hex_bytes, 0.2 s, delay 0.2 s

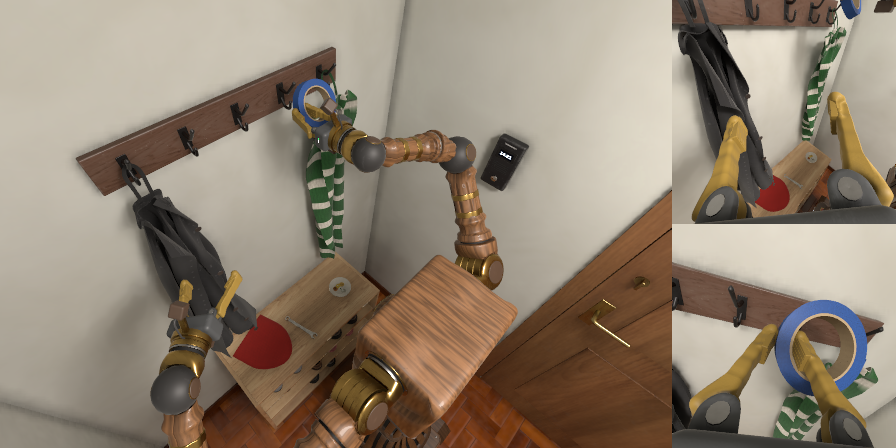R -72 473 703, -69 2 72, 72 0 69, 17. L -250 629 339, 1 13 99, 96 -29 3, 100. Camera 2155, 1 79 62, 100 -1 0

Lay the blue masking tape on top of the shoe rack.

6817F37E385E7637E0FFF800800800800800800000
